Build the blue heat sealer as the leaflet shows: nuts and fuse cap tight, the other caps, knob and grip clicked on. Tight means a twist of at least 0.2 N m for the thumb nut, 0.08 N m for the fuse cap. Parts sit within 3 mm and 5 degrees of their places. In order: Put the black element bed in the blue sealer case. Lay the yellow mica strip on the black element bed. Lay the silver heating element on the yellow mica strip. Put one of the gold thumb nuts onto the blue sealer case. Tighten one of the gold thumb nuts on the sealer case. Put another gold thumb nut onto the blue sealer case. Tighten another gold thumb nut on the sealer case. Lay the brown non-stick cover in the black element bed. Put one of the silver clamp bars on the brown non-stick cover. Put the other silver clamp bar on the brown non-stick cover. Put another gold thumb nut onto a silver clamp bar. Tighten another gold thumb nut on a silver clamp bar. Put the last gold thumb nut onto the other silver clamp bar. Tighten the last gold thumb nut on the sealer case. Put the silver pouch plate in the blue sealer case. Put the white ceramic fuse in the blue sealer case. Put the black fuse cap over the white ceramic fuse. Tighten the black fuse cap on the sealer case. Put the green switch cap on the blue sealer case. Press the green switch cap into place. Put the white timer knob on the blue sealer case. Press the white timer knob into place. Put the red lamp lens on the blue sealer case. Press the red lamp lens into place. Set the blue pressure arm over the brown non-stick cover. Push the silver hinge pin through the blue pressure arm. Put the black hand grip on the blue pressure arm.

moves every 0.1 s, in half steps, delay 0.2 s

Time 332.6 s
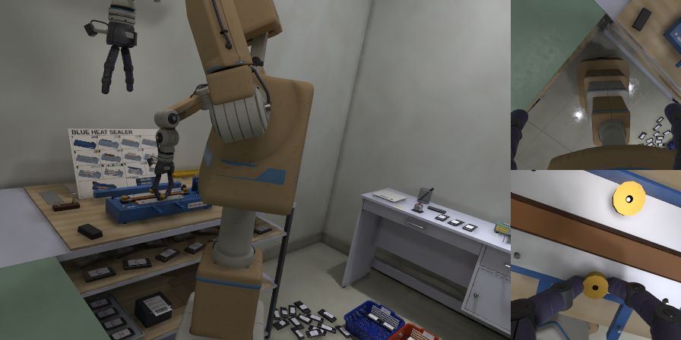C514 R425625582500600500567500574018t500482646i500516646e456525615 L416517475500600500504500600126t500575646i500426647e464451434

R504496498502618499500
R504496498500616500500
R504496498500614500500e499504498
R504496498500616500500
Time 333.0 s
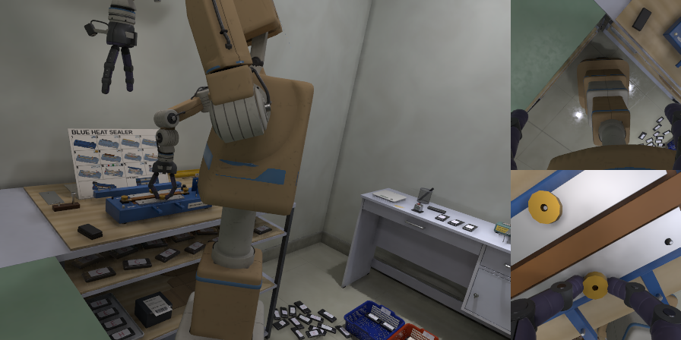C514 R425625582500600500600500499018t500482646i500516646e457528615 L416517475500600500504500600126t500575646i500426647e464451434

R504496498502616499500
R504496498502614499500
R504496498500616500500
R505496498500614500500
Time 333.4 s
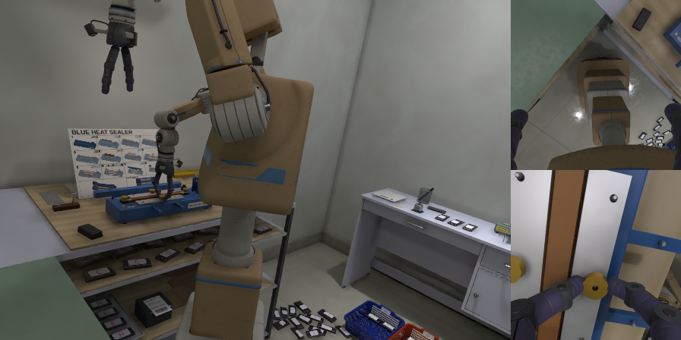C514 R425625582500600500565500424018t500482646i500516646e458529615 L416517475500600500504500600126t500575646i500426647e464451433

R505496498500616500500
R504496498500614500500e499504498
R504496498500614500500
R505496498500614500500
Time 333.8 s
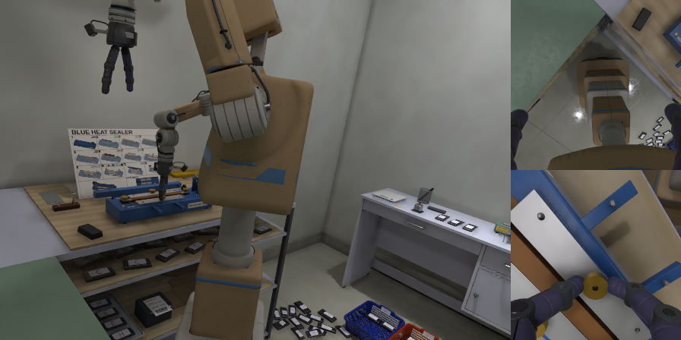C514 R425625582500600500486500401018t500482646i500516646e459531616 L416517475500600500504500600126t500575646i500426647e464451433

R505496498500616500500
R503496497500614500500
R503496497500616500500e497504497
R503496497500612500500
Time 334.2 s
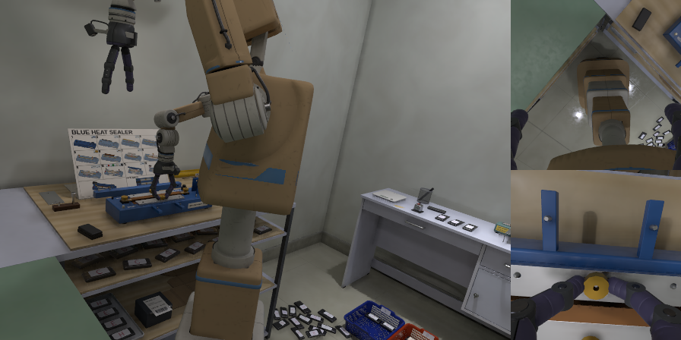C514 R425625582500600500416500445017t500483646i500517646e460533616 L416517475500600500504500600126t500575646i500426647e464451433

R503496497500614500500
R503496497500616500500
R503496497500606500500
R503496497500566500500
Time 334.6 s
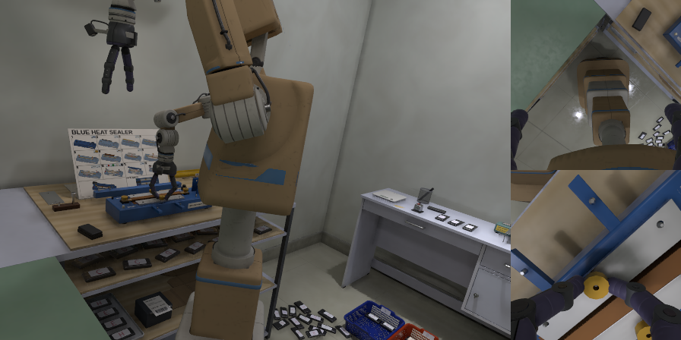C514 R425625582500600500404500526017t500483646i500517646e460534616 L416516475500600500504500600126t500575646i500426647e465451434

R503496497500526500500
hold
hold
R503494497500496500500t500514494i500479491
